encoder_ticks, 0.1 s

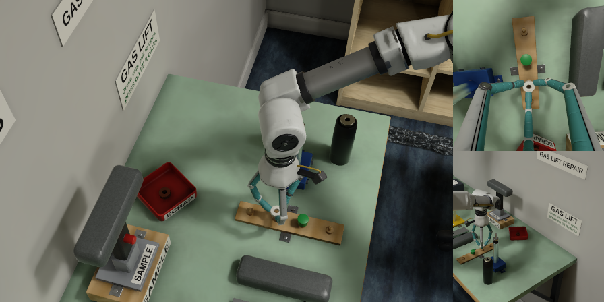R joints 116 14 -122 90 -68 64 147, 512 43 46, 0 0 -100, -15 99 0, 21, tips 0 -16 199, 16 9 199, -14 8 199. Torso joints 295. Camera -22 435 1160, 53 -27 -80, -50 -87 -3
3363,2204,655,3076,1273,2781,3723,21,0,-16,199,16,9,199,-14,8,199,295

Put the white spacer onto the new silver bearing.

3415,2217,679,3081,1317,2829,3706,6,0,-5,195,0,0,193,1,-1,193,294
